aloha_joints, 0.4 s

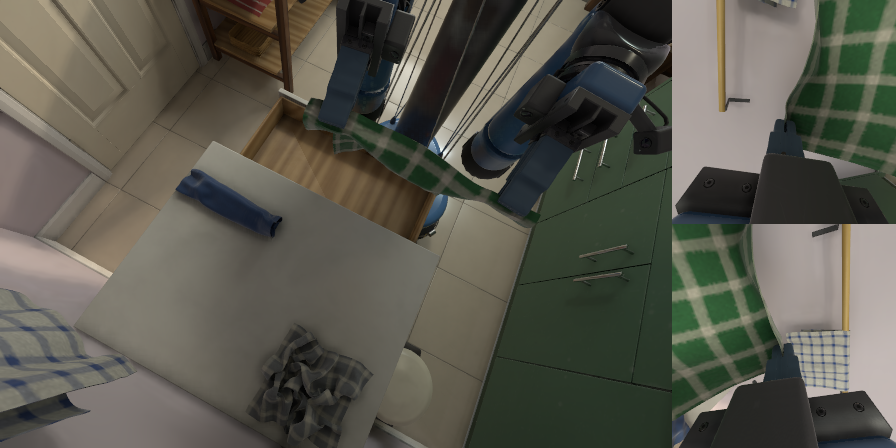R joints -13 41 141 -6 -110 -90, 573 -122 1252, 95 12 -30, 30 4 95, 2. L joints -20 41 139 -12 -108 -90, 575 78 1252, 94 -14 -30, -30 5 -95, 2. Torso joints 587. Base. Camera 764 -54 1521, -30 -6 -95, -43 90 8
[-0.356, 0.722, 2.422, -0.205, -1.882, -1.575, 0.02, -0.234, 0.713, 2.467, -0.111, -1.913, -1.575, 0.02, 0.587, 0.000, 0.000, 0.000]

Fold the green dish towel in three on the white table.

[-0.356, 0.721, 2.422, -0.205, -1.883, -1.575, 0.01, -0.232, 0.719, 2.465, -0.109, -1.926, -1.574, 0.02, 0.587, 0.000, 0.000, 0.000]
